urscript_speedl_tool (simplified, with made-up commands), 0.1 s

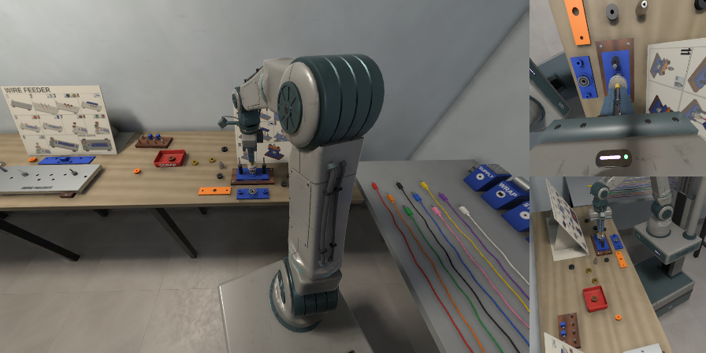R -50 445 515, 0 100 0, -2 0 100, 9. Camera 556, 0 73 68, 100 0 0

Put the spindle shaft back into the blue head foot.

speedl(in_tool([0.000, 0.000, 0.023, 0.00, 0.00, 0.00]), a=5)
rq_move(255)
